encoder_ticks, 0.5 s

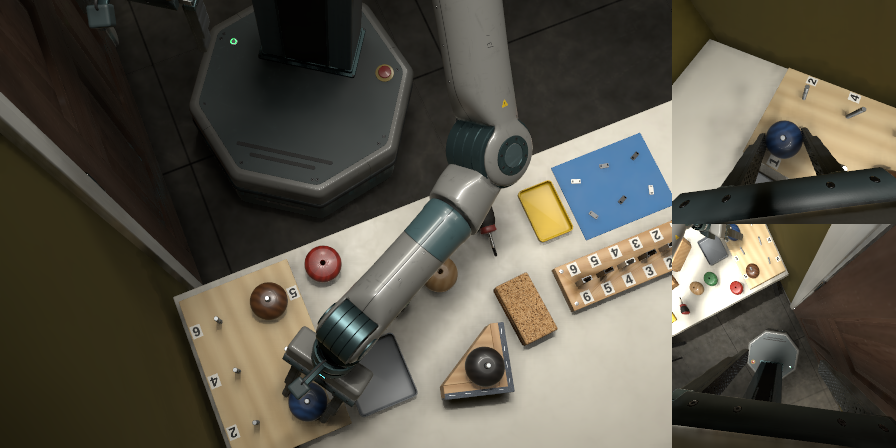R joints 161 6 -139 136 152 -37 62, 355 -69 427, 0 0 -100, 0 -100 0, 128. L joints 44 26 -45 74 -137 68 8, 772 224 38, 40 -16 -90, -36 -93 1, 64. Torso joints 827. Camera 785 283 1404, -23 -6 -97, -22 98 -1
3883,2111,467,3593,3776,1631,2750,128,2548,2348,1531,2886,487,2827,2144,64,827

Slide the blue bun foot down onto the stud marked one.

3883,2112,467,3593,3776,1631,2750,128,2547,2349,1532,2887,487,2827,2144,83,827
